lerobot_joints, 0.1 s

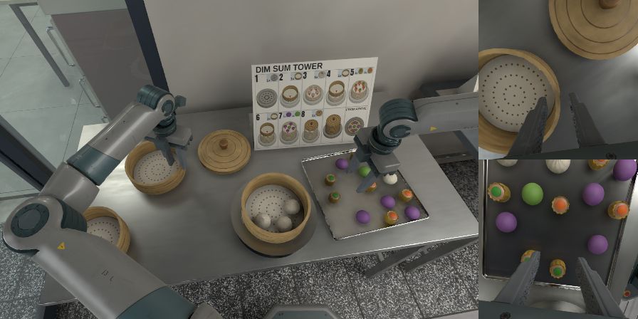R joints 117 25 -116 113 -72 68 -23, 531 -87 107, 0 1 -100, -98 -21 0, 57. L joints 96 63 -92 94 93 -93 13, 604 459 97, 0 0 -100, -31 -95 0, 34. Torso joints 580. Base. Camera 122 256 802, 57 1 -82, 0 -100 -1
{"right_j1.pos": 116.6, "right_j2.pos": 25.2, "right_j3.pos": -116.2, "right_j4.pos": 112.9, "right_j5.pos": -72.2, "right_j6.pos": 68.1, "right_j7.pos": -23.2, "right_grip.pos": 45, "left_j1.pos": 96.2, "left_j2.pos": 62.7, "left_j3.pos": -92.1, "left_j4.pos": 94.0, "left_j5.pos": 93.0, "left_j6.pos": -92.7, "left_j7.pos": 13.1, "left_grip.pos": 27, "t1.pos": 580.0, "forward.pos": 0.0, "left.pos": 0.0, "turn_left.pos": 0.0}

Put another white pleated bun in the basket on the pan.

{"right_j1.pos": 115.0, "right_j2.pos": 32.1, "right_j3.pos": -118.7, "right_j4.pos": 111.9, "right_j5.pos": -75.3, "right_j6.pos": 69.1, "right_j7.pos": -31.3, "right_grip.pos": 45, "left_j1.pos": 96.1, "left_j2.pos": 62.7, "left_j3.pos": -92.1, "left_j4.pos": 94.0, "left_j5.pos": 93.0, "left_j6.pos": -92.7, "left_j7.pos": 13.0, "left_grip.pos": 27, "t1.pos": 579.8, "forward.pos": -0.1, "left.pos": 0.2, "turn_left.pos": 0.0}
